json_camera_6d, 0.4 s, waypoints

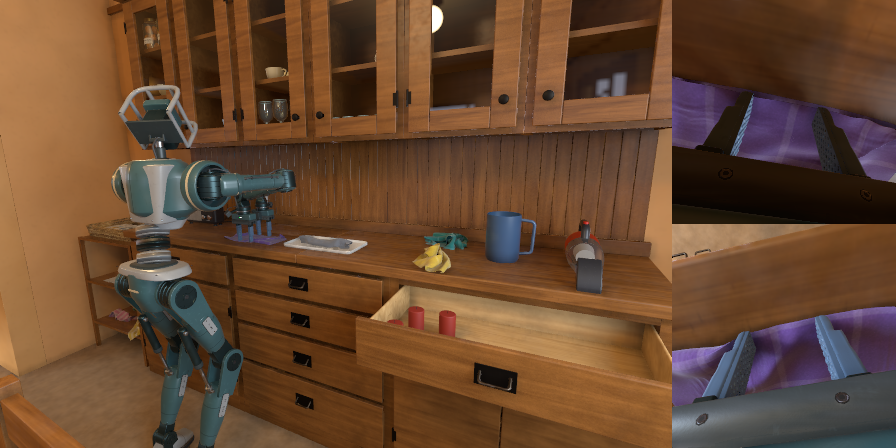R -428 69 1734, 3 98 20, -88 -7 46, 56. L -361 46 1841, 4 98 20, 86 7 -51, 56. Base. Camera 599, -3 -98 -20
{"right": {"position": [-0.428, 0.069, 1.734], "rotation": [-0.467, 0.187, -0.864, -0.884, -0.068, 0.463], "gripper": 0.056}, "left": {"position": [-0.361, 0.046, 1.841], "rotation": [0.516, -0.193, 0.834, 0.856, 0.070, -0.513], "gripper": 0.056}, "base": [0.000, 0.000, 0.000]}

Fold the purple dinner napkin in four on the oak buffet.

{"right": {"position": [-0.428, 0.073, 1.735], "rotation": [-0.468, 0.187, -0.864, -0.884, -0.068, 0.463], "gripper": 0.056}, "left": {"position": [-0.361, 0.050, 1.842], "rotation": [0.516, -0.193, 0.834, 0.856, 0.070, -0.513], "gripper": 0.056}, "base": [0.000, 0.000, 0.000]}
